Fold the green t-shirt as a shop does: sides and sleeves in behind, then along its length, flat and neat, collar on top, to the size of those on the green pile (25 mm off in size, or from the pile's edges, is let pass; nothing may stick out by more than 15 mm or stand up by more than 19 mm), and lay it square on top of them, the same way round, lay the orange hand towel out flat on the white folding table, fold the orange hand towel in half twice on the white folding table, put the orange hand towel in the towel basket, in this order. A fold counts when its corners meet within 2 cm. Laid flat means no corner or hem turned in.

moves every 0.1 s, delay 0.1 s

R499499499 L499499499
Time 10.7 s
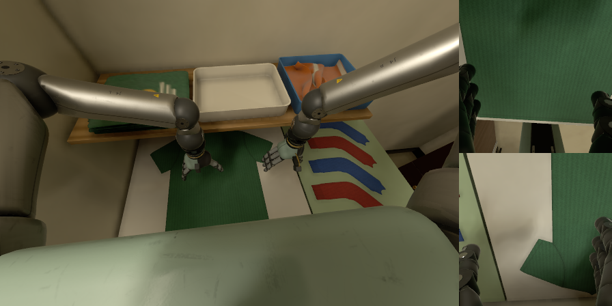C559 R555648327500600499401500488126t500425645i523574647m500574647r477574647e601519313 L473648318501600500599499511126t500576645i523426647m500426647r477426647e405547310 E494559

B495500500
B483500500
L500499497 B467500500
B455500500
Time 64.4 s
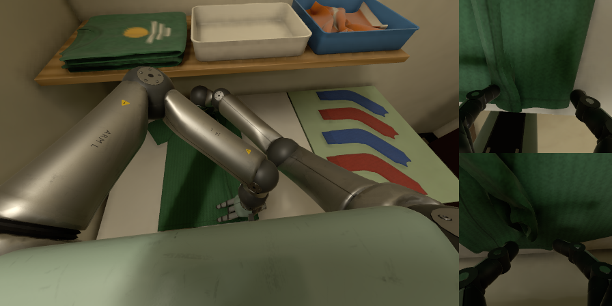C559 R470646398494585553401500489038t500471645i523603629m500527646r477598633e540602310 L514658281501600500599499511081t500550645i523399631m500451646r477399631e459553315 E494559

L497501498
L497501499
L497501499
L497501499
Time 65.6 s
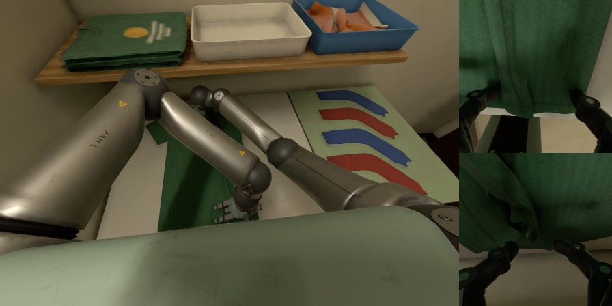C559 R470646398494585553401500489038t500471645i523603629m500527646r477598633e540602310 L511660280501600500599499511081t500550645i523399631m500451646r477399631e457554316 E494559

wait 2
L497500497
L494500495500500501500
L492500494500500502500
L492500495
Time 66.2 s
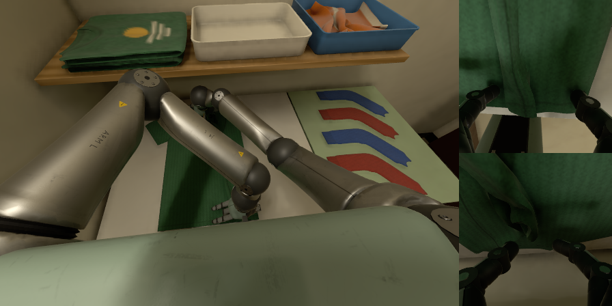C559 R470646398494585553401500489038t500471645i523603629m500527646r477598633e540602310 L510660279500600500599500511081t500550645i523399631m500451646r477399631e457554316 E494559

L492500496500500501500
L491500497
L489500498
L488500498
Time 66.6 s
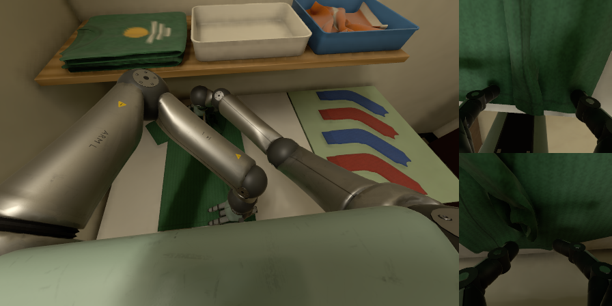C559 R470646398494585553401500489038t500471645i523603629m500527646r477598633e540602310 L506660278498600500599502511081t500550645i523399631m500451646r477399631e456554316 E494559

L488499498
L487499497
L486500497
L486500498
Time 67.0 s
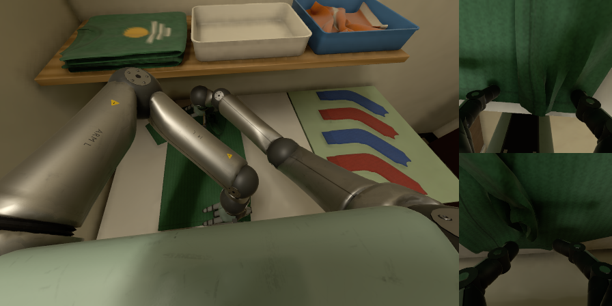C559 R470646398494585553401500489038t500471645i523603629m500527646r477598633e540602310 L500660277498600500599502511081t500550645i523399631m500451646r477399631e450554317 E494559

L486499498
L485500498
L486500497
L486499497
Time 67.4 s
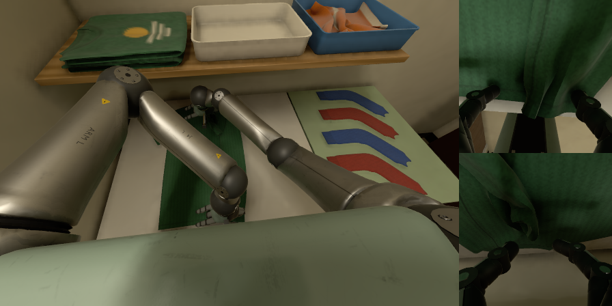C559 R470646398494585553401500489038t500471645i523603629m500527646r477598633e540602310 L495660277499600500599502511082t500551645i523399631m500451646r477399631e447554317 E494559

L487499498
L488500498
L489500498
L490500498
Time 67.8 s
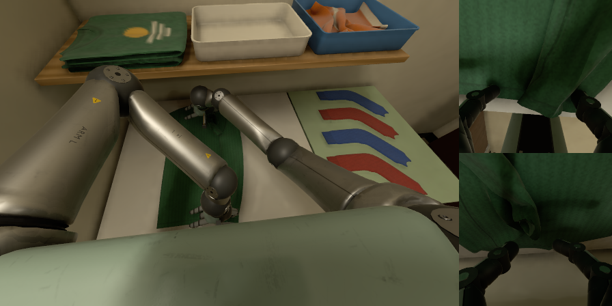C559 R470646398494585553401500489038t500471645i523603629m500527646r477598633e540602310 L489660276499600500599501511082t500551645i523399631m500451646r477399631e441553317 E494559

L492500499
L493499499
L494497499
L495495500
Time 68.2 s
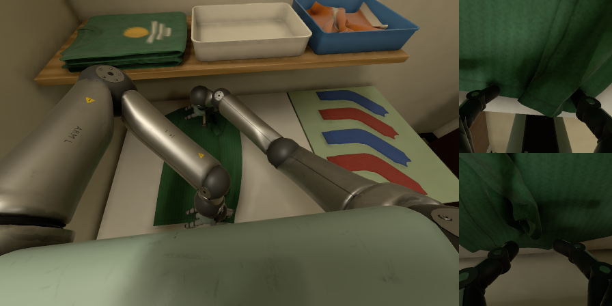C559 R470646398494585553401500489038t500471645i523603629m500527646r477598633e540602310 L485660276499600500599502511082t500551645i523399631m500451646r477399631e438553317 E494559

L496492502
L496491502500500499500
L496490502
L497489503501500499500
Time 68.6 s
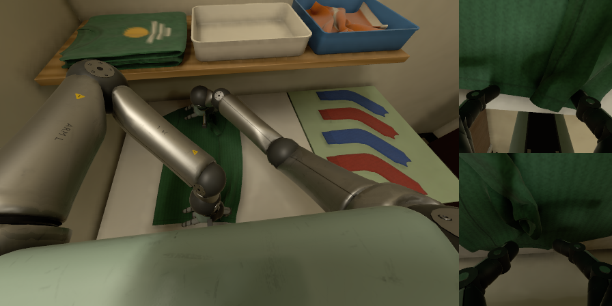C559 R470646398494585553401500489038t500471645i523603629m500527646r477598633e540602310 L483657277499600500599501511082t500551645i523399631m500451646r477399631e434549317 E494559

L498489503
L498490503
L499494502
hold
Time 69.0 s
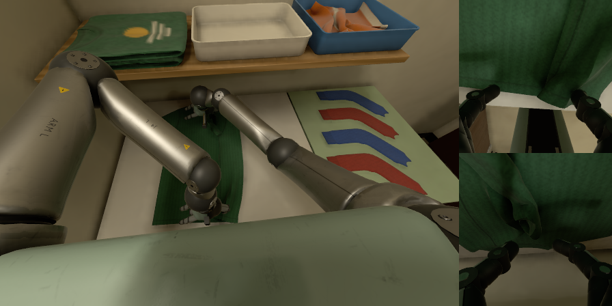C559 R470646398494585553401500489038t500471645i523603629m500527646r477598633e540602310 L482653278500600501599500511082t500551645i523399631m500451646r477399631e432546317 E494559

hold
L500499499
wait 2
R507499498499500501500t500503500m500497500
R513499498498500501500t500505500m500496500
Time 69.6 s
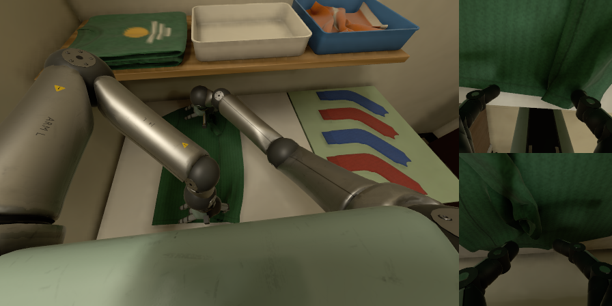C559 R470646398494585553401500489038t500471645i523603629m500527646r477598633e541602310 L482652278500600500599500511082t500551645i523399631m500451646r477399631e431546317 E494559

R517501497498500502500m500496500
R516501497498500502500t500505500m500496500
R516502497498500502500t500505500m500496500
R516503497497500503500t500505500m500496500
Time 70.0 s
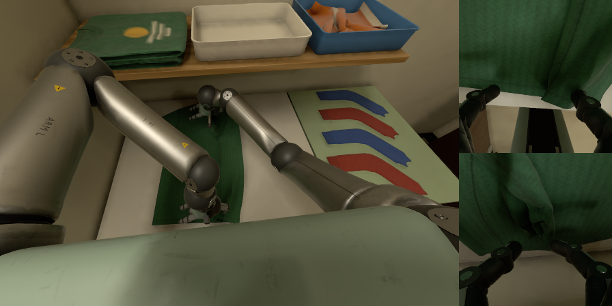C559 R477647397492586550401497489028t500476645i523603629m500523646r477598633e545607307 L482652278500600500599500511082t500551645i523399631m500451646r477399631e431546317 E494559

R516504497497500503500t500505500m500496500
R514504497497500503500t500505500m500496500
R513505498497500502500t500505500m500496500
R511506498497500502500t500505500m500496500
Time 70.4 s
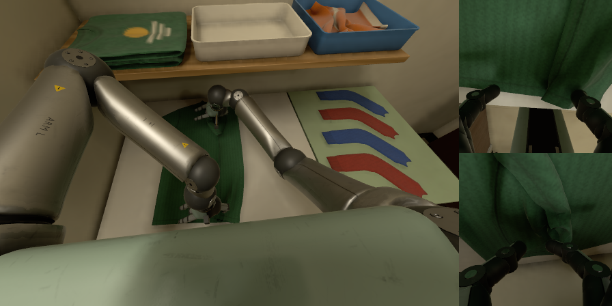C559 R484649396488588546401492489018t500482645i523603629m500518646r477598633e547610304 L482652278500600500599500511082t500551645i523399631m500451646r477399631e431546317 E494559

R509507498498500502500t500505500m500496500
R507509498498499502500t500504500m500496500
R506511499498500502500t500503500m500496500
R506512499498500501500t500501500m500499500
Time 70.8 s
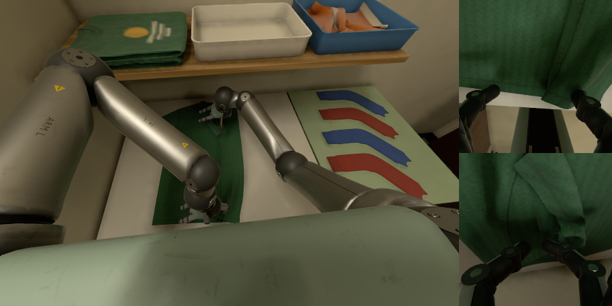C559 R487652395485589543401489489010t500486645i523603629m500514646r477598633e548611303 L482652278500600500599500511082t500551645i523399631m500451646r477399631e431546317 E494559

R505512499499500501500t500506498i500499501m500491497r500503497
R504511499499500501500t500501500i500499500m500499500r500505496
R502506499499500501500t500502499m500497499
R500502499t500507497i500498502m500490496r500502498
